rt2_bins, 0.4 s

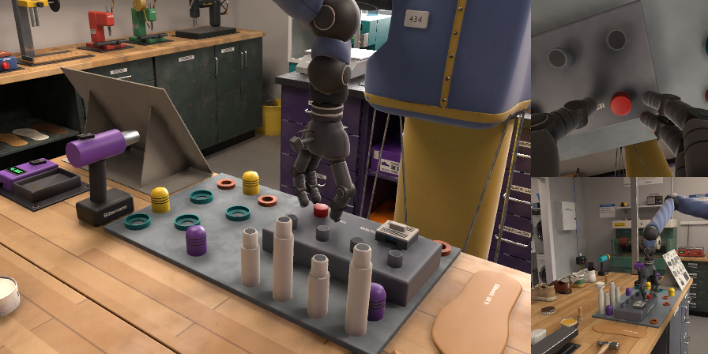R 644 -10 969, 0 0 -100, -33 -94 0, 59, tips 0 -41 177, 15 40 178, -15 40 178. Base. Camera 1459 473 1428, -73 -56 -39, -61 79 0

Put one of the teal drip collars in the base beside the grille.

0 130 122 142 128 128 124 153 128 128 128 128 128 128 128 128 128 128 128 128
